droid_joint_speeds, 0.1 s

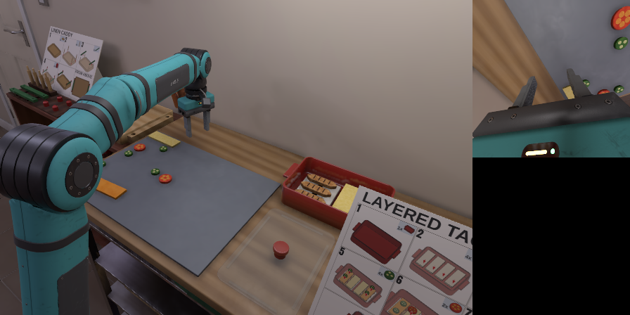R joints -39 12 83 0 85 -57, 627 450 100, 0 -1 -100, -99 -10 0, 60. Camera 208 -360 620, 48 67 -57, 82 -56 3

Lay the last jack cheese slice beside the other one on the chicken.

[-0.36, 0.16, -0.17, 0.00, 0.00, -0.08, 0.45]
